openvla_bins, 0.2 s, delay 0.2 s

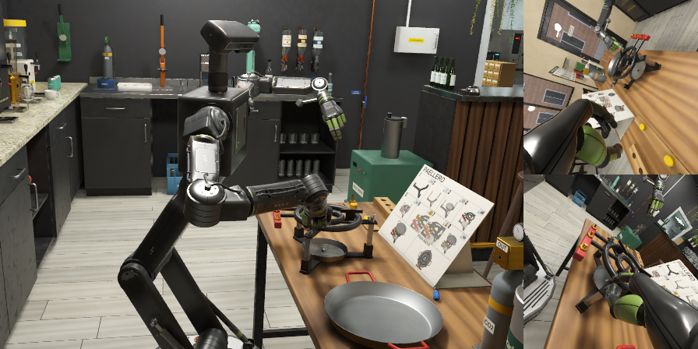R 145 181 1507, 3 93 38, 21 -37 90, 0, tips 33 78 94, 31 108 122, 5 40 64, -10 38 58, -22 38 54. L 296 -153 2060, 37 91 17, 1 -19 98, 26, tips 16 -26 125, 24 -67 125, 6 -67 125, -10 -40 66, -21 -39 60. Base. Camera 734, 5 -96 -28

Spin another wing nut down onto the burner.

130 130 120 128 128 128 0 128 128 128 127 128 127 128 128 128 128 128 128 128 128 128 128 128 128 128 128 128 70 128 128 128 128 128 128 128 128 128 128 128 128 128 128 128 128 128 128
